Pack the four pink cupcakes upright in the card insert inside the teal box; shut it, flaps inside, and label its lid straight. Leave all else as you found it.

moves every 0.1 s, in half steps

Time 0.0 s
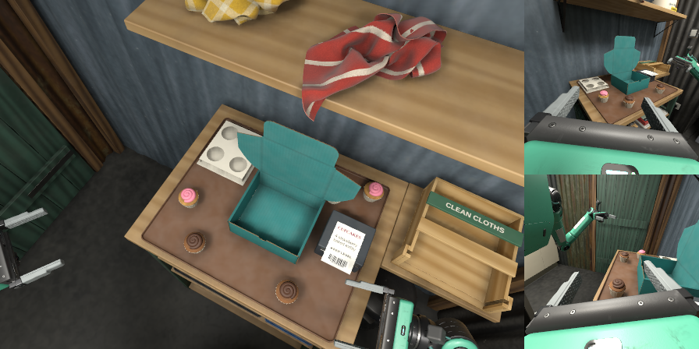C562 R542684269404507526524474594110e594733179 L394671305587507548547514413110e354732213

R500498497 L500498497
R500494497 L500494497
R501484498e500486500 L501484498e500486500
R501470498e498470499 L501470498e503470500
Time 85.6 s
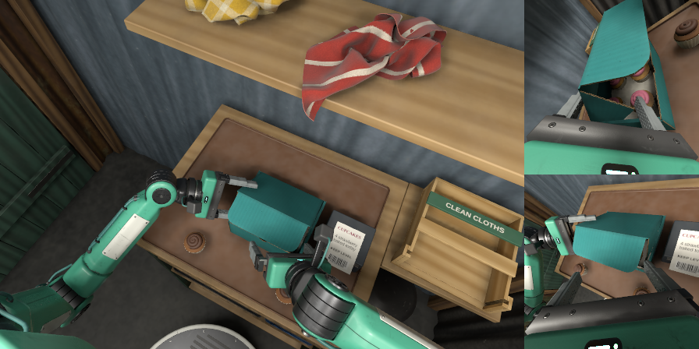C562 R510673301482576563597524500109e601648217 L496694334593537501470577443084e383716278

R462494532500548473500
R463502535497546473500
R463508535497542473500e413476639
R469510530498532479500e429454607
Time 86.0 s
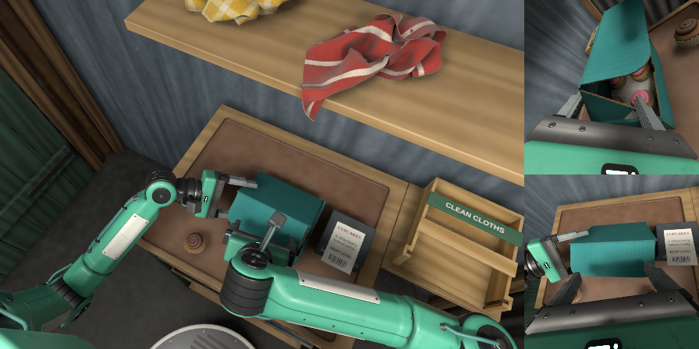C562 R502674309517576562595505468109e583647250 L496694334593537501470577443084e383716279

R479506519500522486500e453464567
R490504507500512493500e473478535
hold
hold
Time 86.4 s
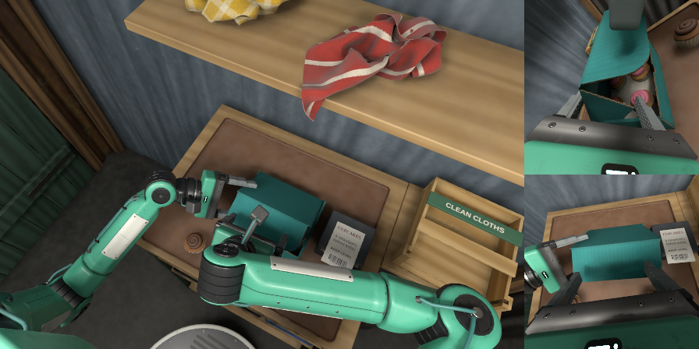C562 R500675311526575560592500460109e576641260 L496694334593537501470577443084e383716278

R501500498500500500500
hold
R500498497500500500497 L498498499500500500497
R500498497
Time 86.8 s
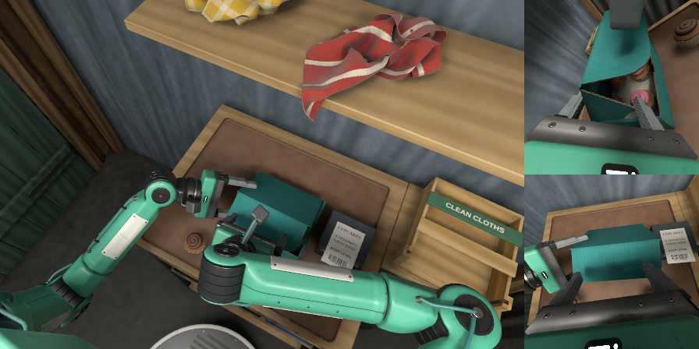C562 R500675311526575560592500460106e576641260 L496694334593537501470576443081e383716279

R500498497500500500497 L500498497500500500497
hold
R500498497500500500497 L500498497500500500497
hold
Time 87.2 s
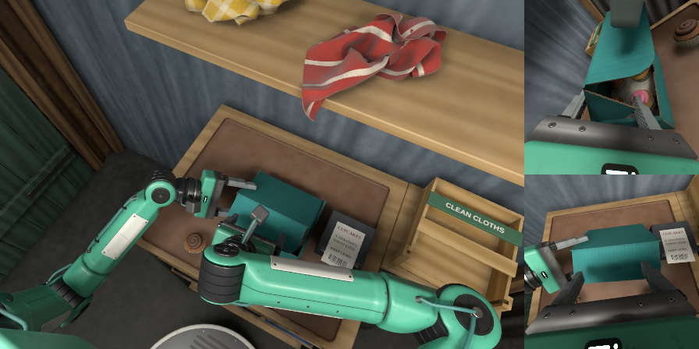C562 R500675311526575560592500460100e576641260 L496694334593537501470576443075e383716279

R500498497500500500497 L500498497500500500497
hold
R500498497500500500497 L501498498500500500497
hold
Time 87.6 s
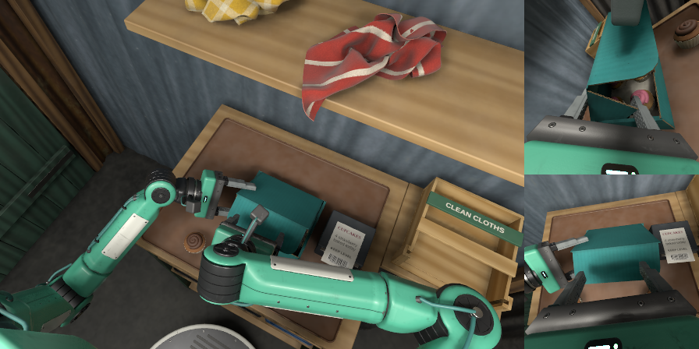C562 R500675311526576560592500460094e576641260 L496694334593537501470576443070e383716279

R500500497500500500497 L500498497500500500497
hold
R501498498500500500497
hold
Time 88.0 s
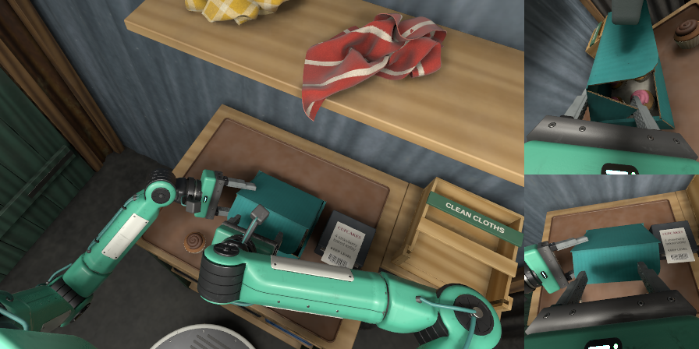C562 R500675311526576560592500460088e576641260 L496694334593537501470576442069e383716278

R500498497500500500497
hold
R500498497502500501497
hold
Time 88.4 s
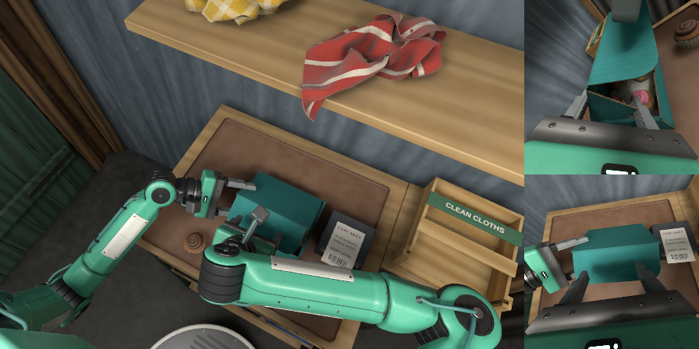C562 R500675311526575560592500460082e576641260 L496694334593537501470576442069e383716278

R500498497500500500497
hold
R500498497500500500497
hold
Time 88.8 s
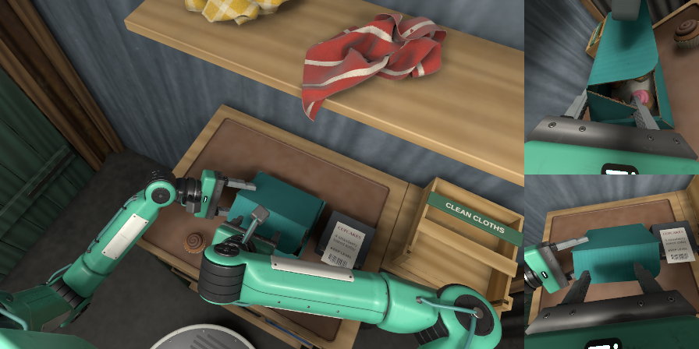C562 R500675311526576560592500460076e576641260 L496694334593537501470576442069e383716278

R500500497500500500497
hold
R498498499500500500497
hold
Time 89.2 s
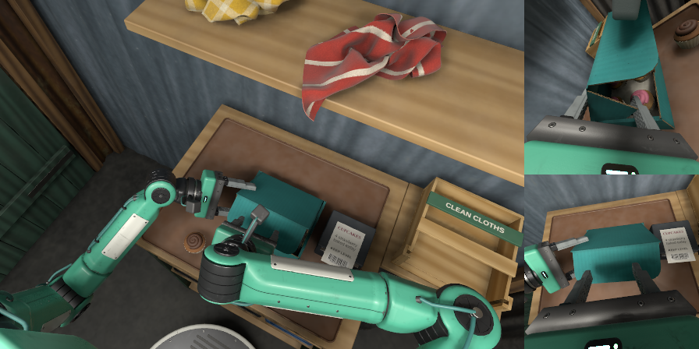C562 R500675311526576560592500460070e576642260 L496694334593537501470576442069e383716278

R500498497501500498497
hold
R500498497500500500497
hold
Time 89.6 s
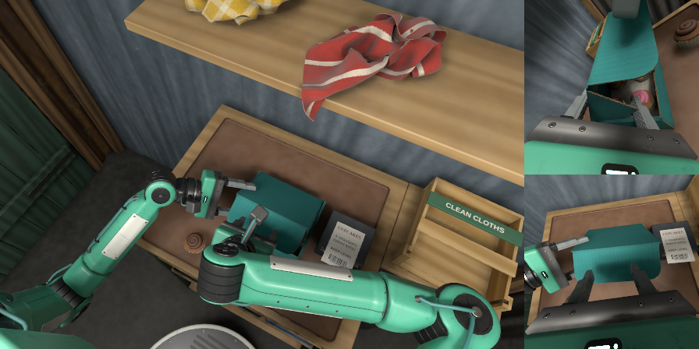C562 R500675311526575560592500460064e576641260 L496694334593537501470576442069e383716278

R501498498500500500497
hold
R500498497500500500497
hold
